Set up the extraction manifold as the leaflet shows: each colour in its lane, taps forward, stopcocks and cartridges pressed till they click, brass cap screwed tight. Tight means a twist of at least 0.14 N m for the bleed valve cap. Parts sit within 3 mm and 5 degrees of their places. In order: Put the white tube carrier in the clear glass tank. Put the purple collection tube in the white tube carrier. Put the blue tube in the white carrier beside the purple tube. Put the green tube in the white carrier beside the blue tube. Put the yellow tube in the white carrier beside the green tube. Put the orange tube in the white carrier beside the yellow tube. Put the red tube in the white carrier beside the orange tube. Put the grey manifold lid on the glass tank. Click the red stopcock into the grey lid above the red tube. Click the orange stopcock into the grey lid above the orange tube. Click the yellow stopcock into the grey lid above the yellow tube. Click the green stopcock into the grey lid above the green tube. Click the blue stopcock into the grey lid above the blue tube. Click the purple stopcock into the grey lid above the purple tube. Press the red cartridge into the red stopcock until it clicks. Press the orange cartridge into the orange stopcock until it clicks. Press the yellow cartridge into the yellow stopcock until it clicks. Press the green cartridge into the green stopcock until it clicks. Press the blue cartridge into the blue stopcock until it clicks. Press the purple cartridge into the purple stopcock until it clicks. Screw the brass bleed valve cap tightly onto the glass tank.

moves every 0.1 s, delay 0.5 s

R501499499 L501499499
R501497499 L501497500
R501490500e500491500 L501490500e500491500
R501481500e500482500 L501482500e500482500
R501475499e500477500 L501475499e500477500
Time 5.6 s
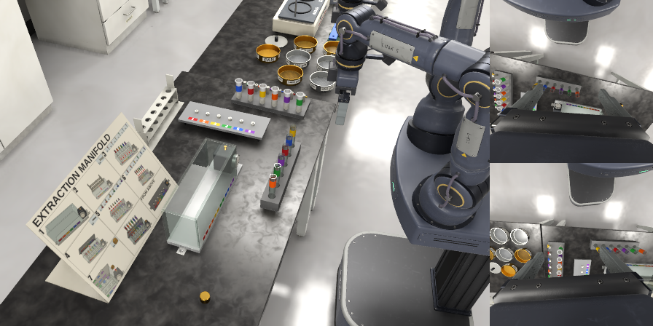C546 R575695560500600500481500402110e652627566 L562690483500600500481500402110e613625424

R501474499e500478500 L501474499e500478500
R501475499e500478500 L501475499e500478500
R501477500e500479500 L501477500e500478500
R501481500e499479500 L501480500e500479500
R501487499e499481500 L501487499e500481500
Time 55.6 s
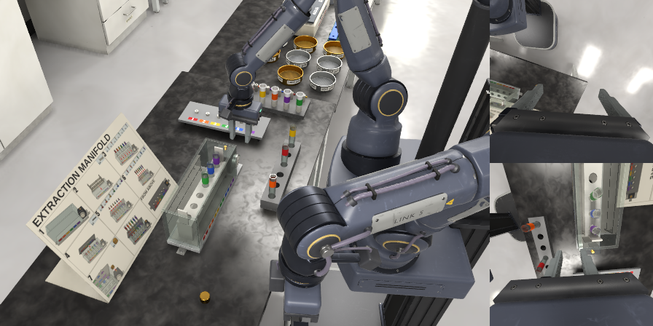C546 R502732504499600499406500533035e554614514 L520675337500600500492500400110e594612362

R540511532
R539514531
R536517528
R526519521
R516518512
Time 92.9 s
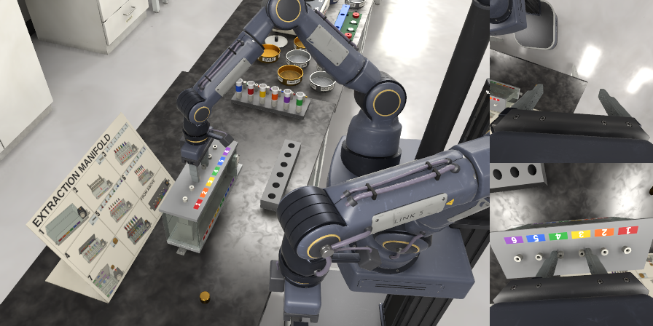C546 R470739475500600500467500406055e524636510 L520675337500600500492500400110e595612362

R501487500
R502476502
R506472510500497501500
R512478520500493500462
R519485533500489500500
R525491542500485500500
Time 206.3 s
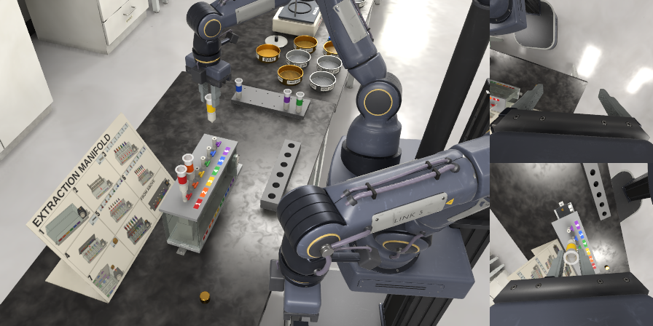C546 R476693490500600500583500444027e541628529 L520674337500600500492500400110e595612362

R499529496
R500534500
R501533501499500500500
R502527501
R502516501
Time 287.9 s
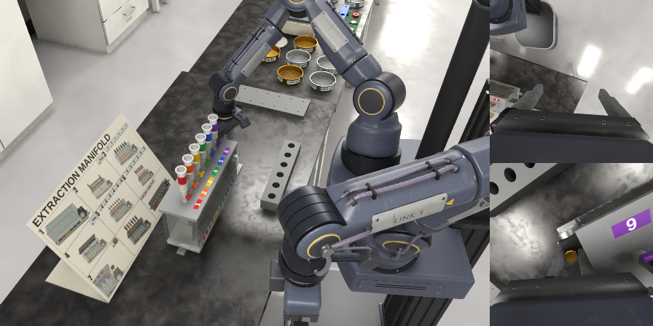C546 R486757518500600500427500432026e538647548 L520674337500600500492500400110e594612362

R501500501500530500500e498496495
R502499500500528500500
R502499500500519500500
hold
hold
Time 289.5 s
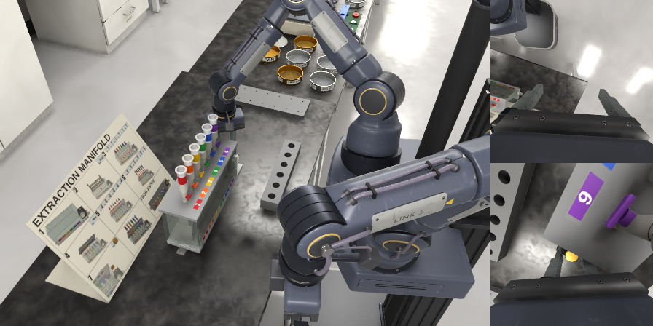C546 R486757518500600500404500472034e537644545 L520674337500600500492500400110e594612362

R501463500
R501456500e519480499
R501452500e520480498
R502454501e520481496
R506460502e520483496
R513465505500500499500
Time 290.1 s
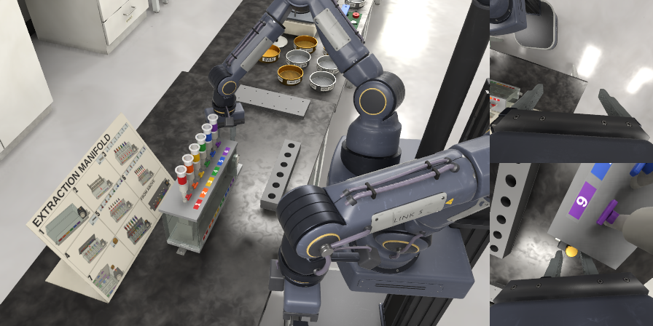C546 R486748518500600500404500472034e541639544 L520674337500600500492500400110e595612362

R524470510
R533473514
R539475516
R538480516
R532485513
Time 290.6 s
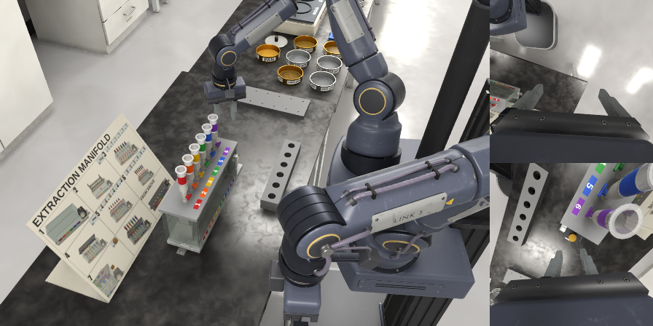C546 R489725519500600500404500472034e553628543 L520674337500600500492500400110e594612362

R523490510
R513495506
hold
hold
R501499500
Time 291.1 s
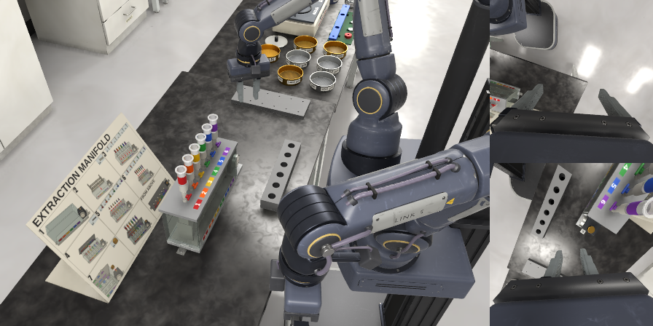C546 R507713526500600500404500472034e574617537 L520674337500600500492500400110e594612362

hold
hold
hold
hold
hold
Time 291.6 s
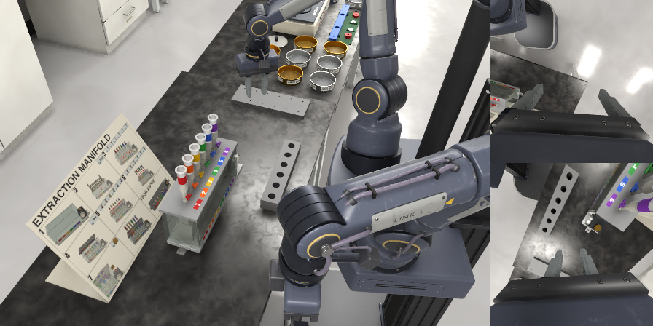C546 R510712528501600500404501472034e577615536 L520674337500600500492500400110e594612362

hold
hold
hold
R501500500
hold
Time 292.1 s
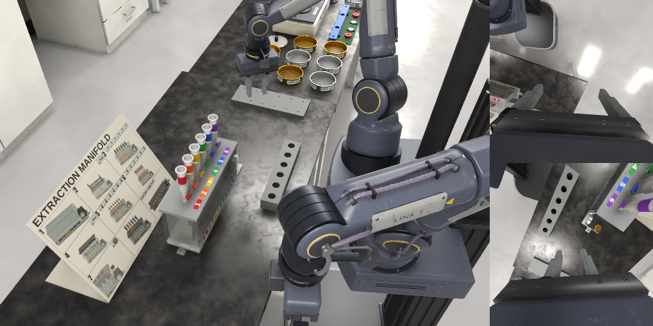C546 R510712528501600500404501472034e578615535 L520674337500600500492500400110e594612362

hold
hold
hold
hold
hold
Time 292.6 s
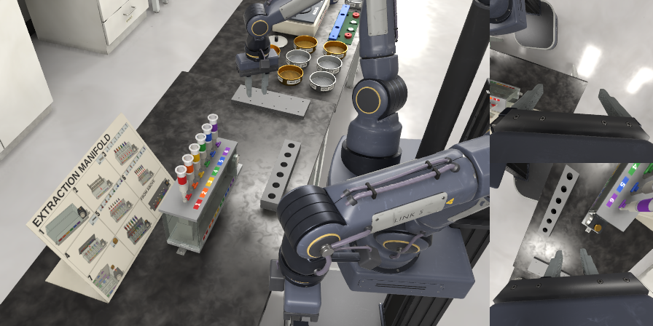C546 R510712528501600500404501472034e578615535 L520674337500600500492500400110e594612362

done
